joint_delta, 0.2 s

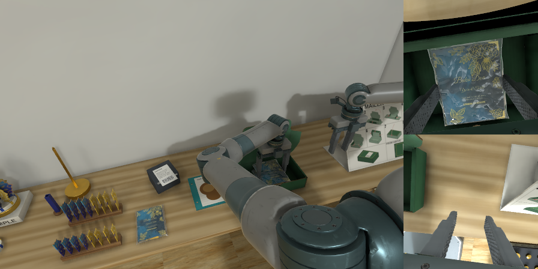R joints 85 49 -97 108 82 -80 60, 577 -272 942, 1 0 -100, -1 -100 0, 50. L joints 65 12 -81 79 66 -89 66, 625 0 839, -1 0 -100, 0 -100 0, 110. Torso joints 783. Base. Camera -53 408 1645, 79 -12 -60, -22 -97 -8

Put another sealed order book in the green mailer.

R500500500501500500500500 L481495493480482522491490 B500500500
